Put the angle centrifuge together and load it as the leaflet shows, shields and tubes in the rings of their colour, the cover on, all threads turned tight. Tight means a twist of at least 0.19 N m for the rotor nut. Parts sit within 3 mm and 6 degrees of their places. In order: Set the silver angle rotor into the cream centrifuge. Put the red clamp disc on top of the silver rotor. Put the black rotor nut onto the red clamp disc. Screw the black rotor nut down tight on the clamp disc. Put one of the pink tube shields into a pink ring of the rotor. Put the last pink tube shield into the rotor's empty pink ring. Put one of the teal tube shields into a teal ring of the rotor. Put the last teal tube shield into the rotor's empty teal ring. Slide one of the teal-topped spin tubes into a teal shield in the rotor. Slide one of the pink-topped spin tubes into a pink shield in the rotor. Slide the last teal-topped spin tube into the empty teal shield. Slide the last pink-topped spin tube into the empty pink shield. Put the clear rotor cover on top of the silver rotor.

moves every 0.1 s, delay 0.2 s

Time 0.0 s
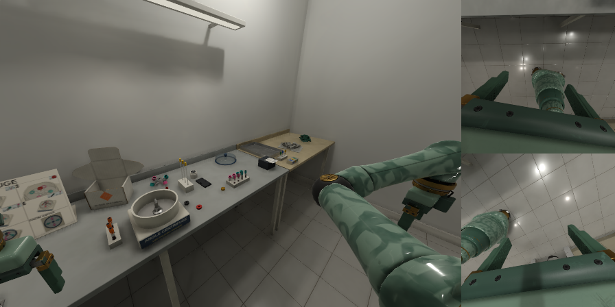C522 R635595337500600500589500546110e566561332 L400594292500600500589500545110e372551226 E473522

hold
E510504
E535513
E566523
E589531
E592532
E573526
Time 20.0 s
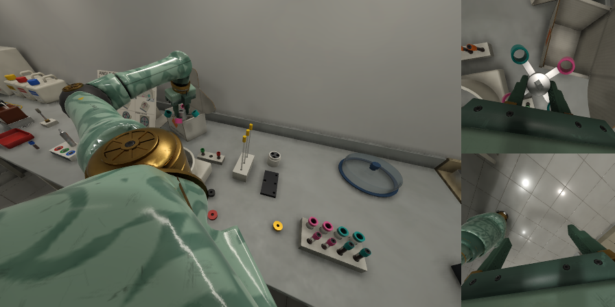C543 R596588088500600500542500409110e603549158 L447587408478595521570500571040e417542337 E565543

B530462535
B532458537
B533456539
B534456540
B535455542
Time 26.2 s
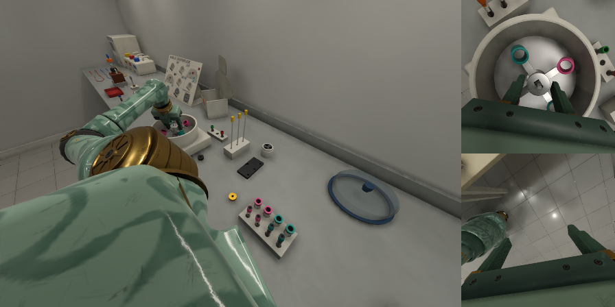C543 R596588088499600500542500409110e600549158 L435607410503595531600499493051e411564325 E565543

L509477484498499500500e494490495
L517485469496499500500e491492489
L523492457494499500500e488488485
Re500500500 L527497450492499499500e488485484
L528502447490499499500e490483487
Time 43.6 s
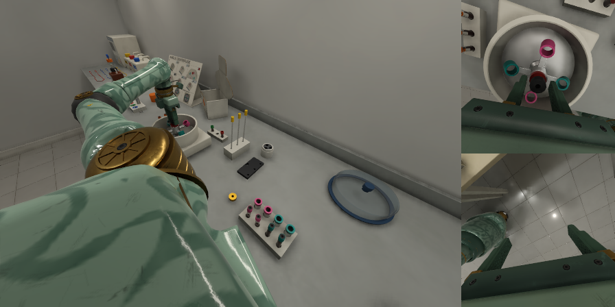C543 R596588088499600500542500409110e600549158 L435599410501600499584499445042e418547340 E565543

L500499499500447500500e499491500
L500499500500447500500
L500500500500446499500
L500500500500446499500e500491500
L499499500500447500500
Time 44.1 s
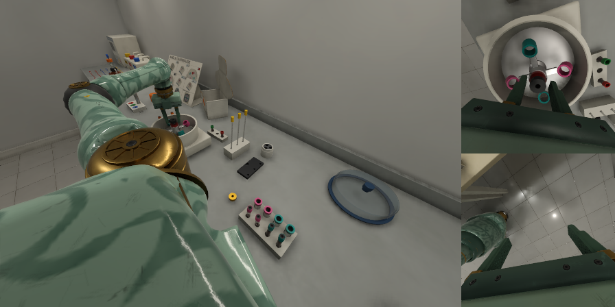C543 R596588088499600500542500409110e600549158 L435599410501600500591499541042e418541340 E565543

L500500500499447500500
L500500499499447499500e501491501
L500500499500447499500
L499500500500451500500
L500499500500469500500
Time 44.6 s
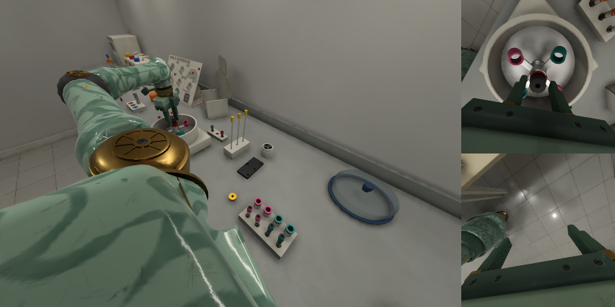C543 R596588088499600500542500409110e600549158 L435599410502600500514500599042e419535340 E565543

hold
hold
L499500500500500500482
hold
hold
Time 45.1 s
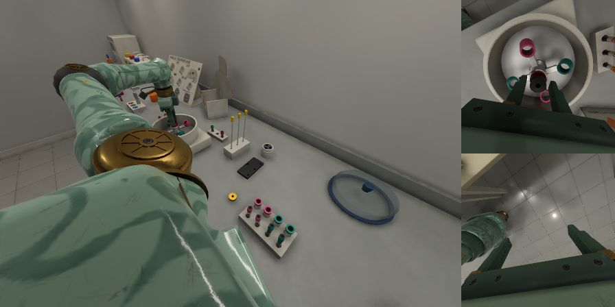C543 R596588088499600500542500409110e600549158 L435599410502600500486500599038e419533340 E565543

L500500500500500500494
L500500500500504500500
L500500500500523500494e498509498
L500500500500543500500
L500500500501552500500
L500500500501553500500e498511499
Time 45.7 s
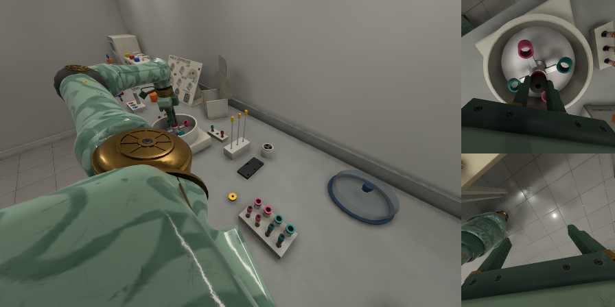C543 R596588088499600500542500409110e600549158 L435599410502600500509500600028e419536340 E565543

L500500500501553500500
L500499500501553500500
L500499500501554500500e499512500
L500499500501554500500
L500499501501553500500
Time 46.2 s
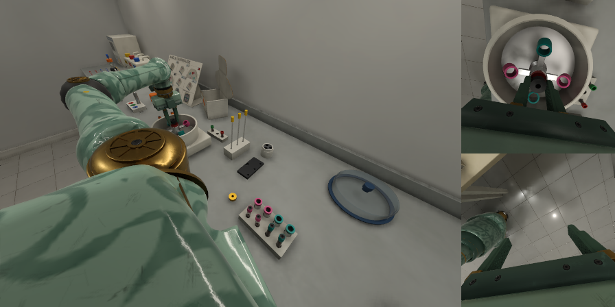C543 R596588088499600500542500409110e600549158 L435599410501600499589499546028e418541340 E565543

L500499501501553500500e501511501
L500499501501553500500
L500499500501553500500e500512499
L500499500501553500500
L500499500501553500500e501512501
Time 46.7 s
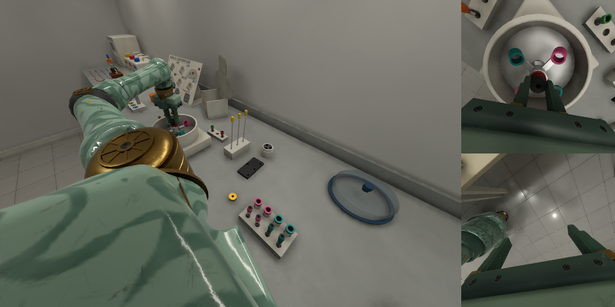C543 R596588088499600500542500409110e600549158 L435599410501600499586499449028e418547340 E565543

L500499500501554500500
L500499501501553500500
L499499500501553500500e502511500
L499499500501553500500
L500499500501554500500e503512501
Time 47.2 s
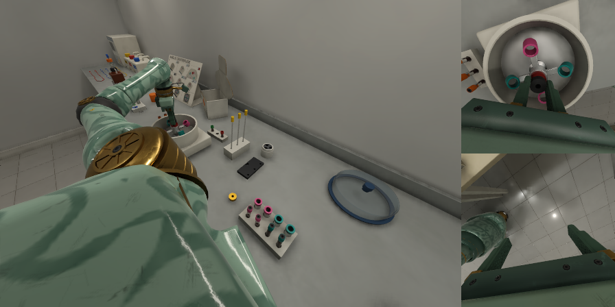C543 R596588088499600500542500409110e600549158 L435599410501600499504499400028e419552340 E565543

L500499500501554499500
L500499500501554499500e503510501
L499499500501553500500
L499499500501553500500e505512502
L499499500501553500500
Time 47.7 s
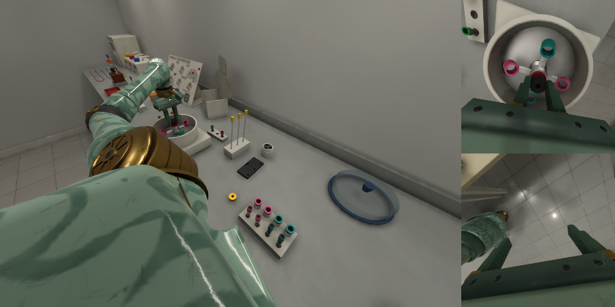C543 R596588088499600500542500409110e600549158 L435599410501600499417500444028e421557340 E565543

L499499500501554500500
L499499500501550500500e505510502
L499499500501531500500
hold
hold
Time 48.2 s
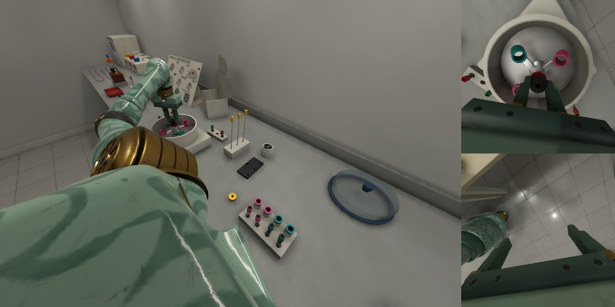C543 R596588088499600500542500409110e600549158 L435599410501600499406501534028e423562341 E565543

L499499500500500500500
hold
hold
L499499500500499500514
hold
L499499500
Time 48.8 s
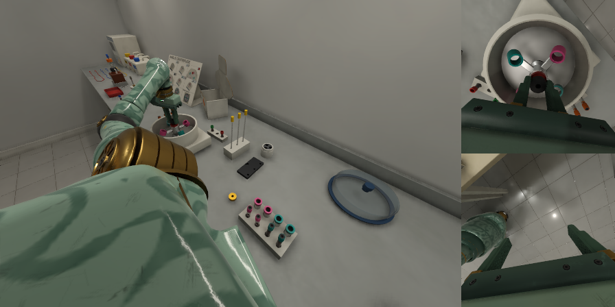C543 R596588088499600500542500409110e600549158 L435599410501600500407501538042e424562341 E565543

hold
L500500500500497500500
L500500500500478500500
L500500500500458500500e496493498
L500499500500448499500
L500499500500447499500e495492497
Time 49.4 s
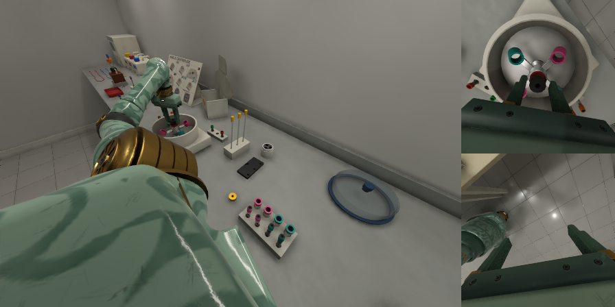C543 R596588088499600500542500409110e600549158 L435599410501600500401501516042e423561341 E565543

L500500499500446500500
L500500500500446500500e496490500
L500499500500447500500
L500499500500447500500e497491499
L500500500500446500500
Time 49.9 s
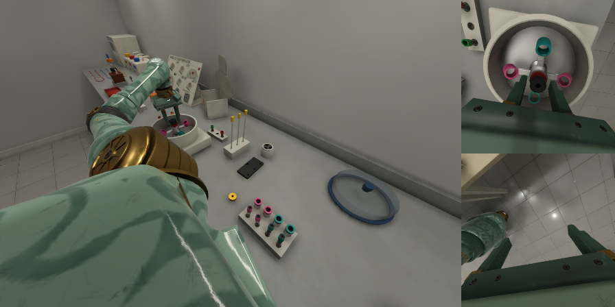C543 R596588088499600500542500409110e600549158 L435599410501600500434501425042e420555340 E565543

L500500500500446500500e498490501
L499499500500447500500
L499500499500447499500e498492500
L500500499500447499500
L500500500500447500500
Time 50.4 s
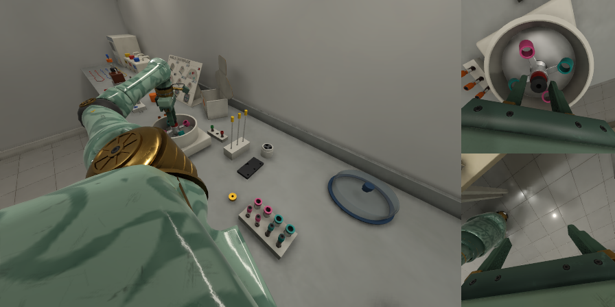C543 R596588088499600500542500409110e600549158 L435599410501600500538500407042e419550340 E565543

L500500500500447500500e499491500
L500499499500447500500
L500499500500446499500e499491499
L500500500500446499500
L500500500500447500500e500491500
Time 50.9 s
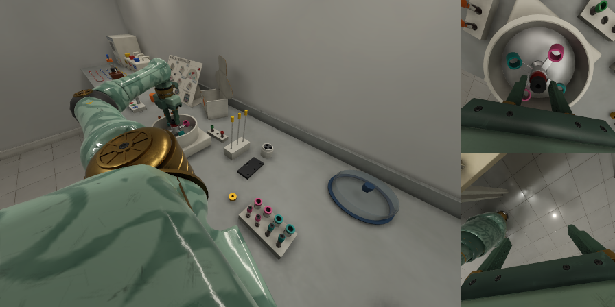C543 R596588088499600500542500409110e600549158 L435599410500600499596500472042e418545340 E565543

L500500500499447500500
L500500500500447499500
L500500499500447500500e500491500
L500499499500447500500
L500499500500447500500
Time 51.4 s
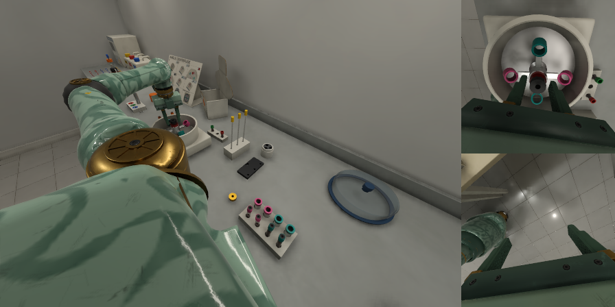C543 R596588088499600500542500409110e600549158 L435599410501600499575500566042e418539340 E565543

L500500500500447500500e501491500
L500500500500450500500
L500500500500469500500
L500499500500489500500
hold
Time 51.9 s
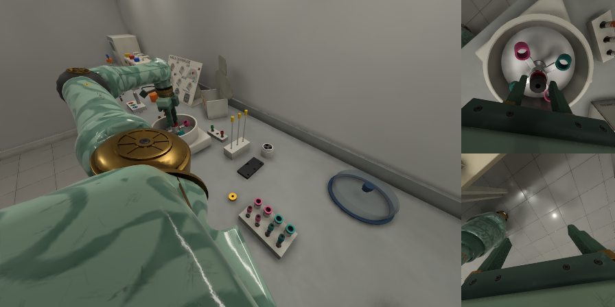C543 R596588088499600500542500409110e600549158 L435599410501600499490501600042e419534341 E565543

L499500500500500500482
hold
hold
L500500500500500500493
L500500500500504500500
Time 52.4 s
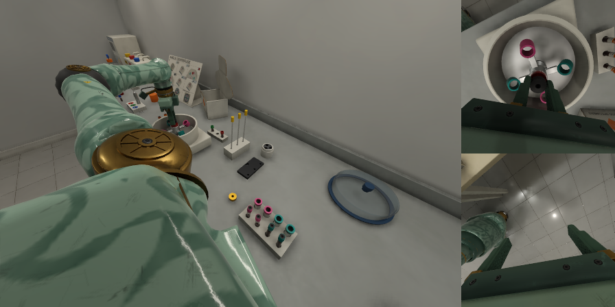C543 R596588088499600500542500409110e600549158 L435599410501600499486501599028e419534341 E565543

L500500500500523500500
L500500500501543500504e497512499
L500500500500552499500
L500500500500553499500
L500499500501553500500e498511499
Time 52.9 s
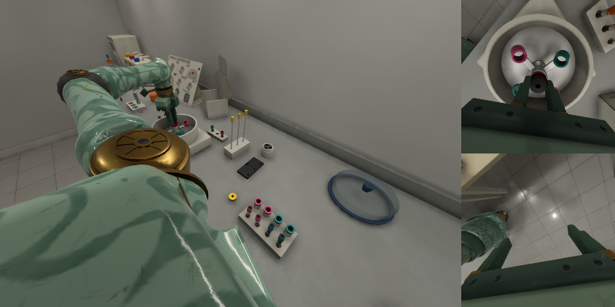C543 R596588088499600500542500409110e600549158 L435599410501600499539501592028e419537340 E565543

L500499500500553500500
L500499500500553500500
L500499500500553500500e500511500
L500499500500554500500
L500499500500554499500
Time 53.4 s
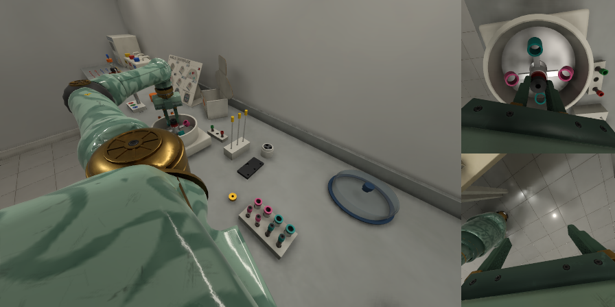C543 R596588088499600500542500409110e600549158 L435599410500600499598500518028e418543340 E565543

L499499500500553500500e501511501
L499499500500553500500
L500499500500553500500e501511500
L500499500500553500500
L500499500500554500500e501510500
